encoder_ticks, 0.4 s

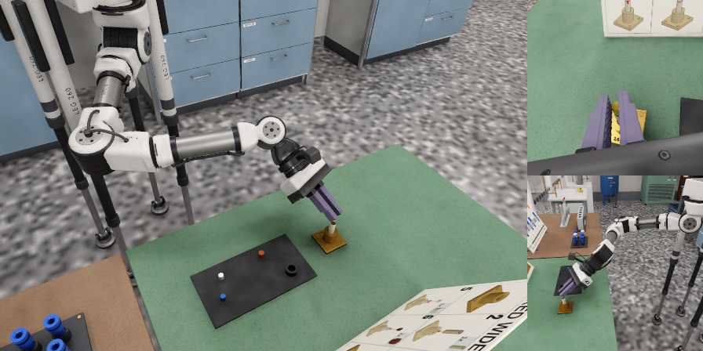R joints 49 78 -90 107 -148 62 62, 902 67 895, 81 9 -57, 12 -99 0, 10. Torso joints 604. Camera 1162 -434 1496, -51 54 -68, 71 70 3
2600,2932,1026,3261,361,2750,2753,10,604

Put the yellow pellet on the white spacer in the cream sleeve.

2599,2925,1021,3260,351,2750,2758,0,604
